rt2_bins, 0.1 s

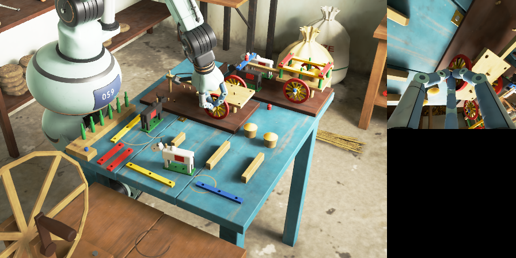R 458 -1 88, 1 31 -95, 1 95 31, 6, tips 0 -12 146, 9 5 146, -10 6 146. Base. Camera 1020 -1065 849, -41 70 -58, 86 51 -1

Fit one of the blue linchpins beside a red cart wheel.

0 128 128 128 128 128 128 238 128 127 128 129 128 128 127 128 128 128 128 128
